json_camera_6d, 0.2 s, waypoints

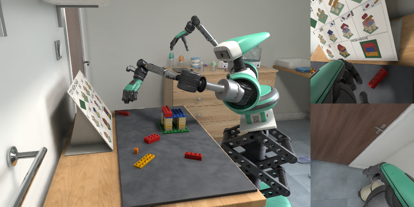R 175 -393 1769, 1 94 33, -94 -10 32, 96, tips 15 -12 123, 21 106 124, 4 106 125, -13 107 122, -28 104 102. L -136 0 1350, 2 95 33, 62 -27 74, 8, tips 17 -31 105, 18 -64 107, 6 -44 74, -10 -40 66, -21 -39 59. Base. Camera 513, -1 -95 -32
{"right": {"position": [0.175, -0.393, 1.769], "rotation": [-0.334, 0.314, -0.889, -0.942, -0.104, 0.318], "gripper": 0.096, "thumb": [0.015, -0.012, 0.123], "index": [0.021, 0.106, 0.124], "middle": [0.004, 0.106, 0.125], "ring": [-0.013, 0.107, 0.122], "little": [-0.028, 0.104, 0.102]}, "left": {"position": [-0.136, 0.000, 1.350], "rotation": [-0.788, -0.185, 0.587, 0.615, -0.269, 0.741], "gripper": 0.008, "thumb": [0.017, -0.031, 0.105], "index": [0.018, -0.064, 0.107], "middle": [0.006, -0.044, 0.074], "ring": [-0.010, -0.040, 0.066], "little": [-0.021, -0.039, 0.059]}, "base": [0.000, 0.000, 0.000]}

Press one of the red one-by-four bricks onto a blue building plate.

{"right": {"position": [0.175, -0.393, 1.769], "rotation": [-0.338, 0.308, -0.890, -0.941, -0.103, 0.322], "gripper": 0.096, "thumb": [0.015, -0.012, 0.123], "index": [0.021, 0.106, 0.124], "middle": [0.004, 0.106, 0.125], "ring": [-0.013, 0.107, 0.122], "little": [-0.028, 0.104, 0.102]}, "left": {"position": [-0.170, 0.027, 1.350], "rotation": [-0.899, -0.140, 0.415, 0.438, -0.290, 0.851], "gripper": 0.010, "thumb": [0.017, -0.029, 0.106], "index": [0.018, -0.065, 0.108], "middle": [0.006, -0.044, 0.074], "ring": [-0.010, -0.040, 0.066], "little": [-0.021, -0.039, 0.060]}, "base": [-0.001, 0.001, 0.000]}
